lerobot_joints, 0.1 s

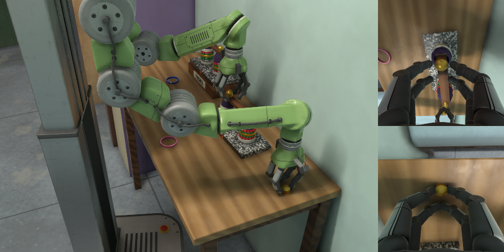R joints 0 1 40 50 143 112 -55, 530 -196 816, 0 0 -100, -95 -32 0, 18, tips 18 -16 147, 18 18 147, -18 5 142, -18 -6 143. L joints -12 -30 68 75 117 151 -36, 418 128 947, 0 0 -100, 97 25 0, 33, tips 18 24 146, 18 -24 147, -18 -24 147, -18 23 147. Torso joints 777. Base. Camera 202 -999 1617, 5 82 -58, 100 -7 -2
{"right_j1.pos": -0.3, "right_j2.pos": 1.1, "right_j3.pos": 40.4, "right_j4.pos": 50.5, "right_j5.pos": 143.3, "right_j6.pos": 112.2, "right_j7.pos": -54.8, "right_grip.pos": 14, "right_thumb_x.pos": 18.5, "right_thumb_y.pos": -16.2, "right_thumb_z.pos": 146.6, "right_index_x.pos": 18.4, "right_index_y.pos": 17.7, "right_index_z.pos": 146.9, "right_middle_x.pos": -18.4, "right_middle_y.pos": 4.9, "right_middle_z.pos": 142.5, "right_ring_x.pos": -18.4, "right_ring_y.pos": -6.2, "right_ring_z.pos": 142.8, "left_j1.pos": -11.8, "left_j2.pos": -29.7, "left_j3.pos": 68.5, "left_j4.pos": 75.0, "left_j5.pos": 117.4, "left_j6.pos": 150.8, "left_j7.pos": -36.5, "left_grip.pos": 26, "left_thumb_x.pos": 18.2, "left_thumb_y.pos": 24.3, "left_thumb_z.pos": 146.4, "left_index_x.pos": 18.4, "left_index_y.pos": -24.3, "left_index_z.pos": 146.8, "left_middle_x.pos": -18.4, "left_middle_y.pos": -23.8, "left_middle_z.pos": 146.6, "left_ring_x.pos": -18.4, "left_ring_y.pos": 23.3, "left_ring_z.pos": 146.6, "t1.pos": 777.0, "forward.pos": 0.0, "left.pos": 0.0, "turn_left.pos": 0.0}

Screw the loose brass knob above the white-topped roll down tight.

{"right_j1.pos": -0.3, "right_j2.pos": 1.0, "right_j3.pos": 41.0, "right_j4.pos": 49.6, "right_j5.pos": 143.7, "right_j6.pos": 111.3, "right_j7.pos": -54.4, "right_grip.pos": 3, "right_thumb_x.pos": 18.5, "right_thumb_y.pos": 1.8, "right_thumb_z.pos": 138.7, "right_index_x.pos": 18.4, "right_index_y.pos": -8.1, "right_index_z.pos": 135.1, "right_middle_x.pos": -18.4, "right_middle_y.pos": -7.2, "right_middle_z.pos": 136.1, "right_ring_x.pos": -18.4, "right_ring_y.pos": 6.3, "right_ring_z.pos": 136.5, "left_j1.pos": -10.8, "left_j2.pos": -27.4, "left_j3.pos": 66.6, "left_j4.pos": 74.6, "left_j5.pos": 117.5, "left_j6.pos": 150.8, "left_j7.pos": -8.5, "left_grip.pos": 26, "left_thumb_x.pos": 18.1, "left_thumb_y.pos": 24.4, "left_thumb_z.pos": 146.3, "left_index_x.pos": 18.4, "left_index_y.pos": -24.2, "left_index_z.pos": 146.8, "left_middle_x.pos": -18.4, "left_middle_y.pos": -23.7, "left_middle_z.pos": 146.9, "left_ring_x.pos": -18.4, "left_ring_y.pos": 23.5, "left_ring_z.pos": 146.8, "t1.pos": 779.3, "forward.pos": 0.0, "left.pos": 0.0, "turn_left.pos": 0.0}
